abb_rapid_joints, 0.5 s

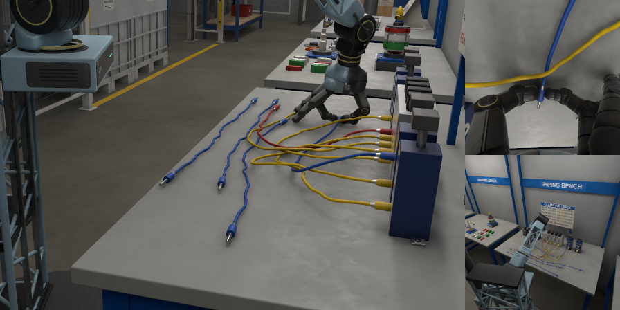R joints 20 60 41 88 -33 45 -136, 804 130 848, -1 20 -98, -96 26 6, 8, tips 0 -18 157, 30 116 164, 0 13 158, -30 116 164. Torso joints 522. Base. Camera 368 -1426 1293, 9 94 -33, 100 -8 4
MoveAbsJ [20.5,59.5,41.1,88.0,-33.4,45.1,-136.2], vmax, fine, tool0;
g_MoveTo 7.8;
Set_thumb [0.0,-18.2,156.7];
Set_index [30.3,116.1,164.1];
Set_middle [0.0,12.9,158.2];
Set_ring [-30.3,116.2,164.3];
Set_torso [522.4];
Set_base [0.0,0.0,0.0];

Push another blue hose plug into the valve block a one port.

MoveAbsJ [21.3,57.1,42.7,88.1,-32.1,47.6,-136.6], vmax, fine, tool0;
g_MoveTo 0.0;
Set_thumb [0.0,-14.7,155.9];
Set_index [30.3,100.5,174.3];
Set_middle [0.0,9.2,157.6];
Set_ring [-30.3,106.4,171.1];
